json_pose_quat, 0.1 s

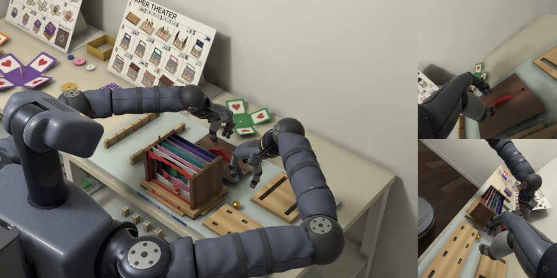R 528 -159 993, 0 0 -100, 12 99 0, 28, tips 15 25 125, 24 68 125, 6 68 125, -10 40 67, -22 39 59. L 716 42 917, 2 0 -100, -99 11 -2, 30, tips 14 -24 124, 23 -69 126, 7 -69 125, -10 -40 66, -21 -39 60. Base. Camera -488 -757 2066, 64 45 -62, 57 -82 -1
{"right": {"position": [0.528, -0.159, 0.993], "rotation": [0.000, -0.059, -0.998, -0.001], "gripper": 0.028, "thumb": [0.015, 0.025, 0.125], "index": [0.024, 0.068, 0.125], "middle": [0.006, 0.068, 0.125], "ring": [-0.010, 0.040, 0.067], "little": [-0.022, 0.039, 0.059]}, "left": {"position": [0.716, 0.042, 0.917], "rotation": [0.008, -0.668, 0.744, -0.008], "gripper": 0.030, "thumb": [0.014, -0.024, 0.124], "index": [0.023, -0.069, 0.126], "middle": [0.007, -0.069, 0.125], "ring": [-0.010, -0.040, 0.066], "little": [-0.021, -0.039, 0.060]}, "base": [0.000, 0.000, 0.000]}

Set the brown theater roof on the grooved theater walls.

{"right": {"position": [0.528, -0.160, 0.993], "index": [0.024, 0.068, 0.126], "ring": [-0.010, 0.041, 0.066], "little": [-0.021, 0.039, 0.059]}, "left": {"position": [0.724, 0.048, 0.890], "rotation": [0.011, -0.668, 0.744, -0.011], "thumb": [0.015, -0.024, 0.124]}, "base": [0.000, 0.000, 0.001]}
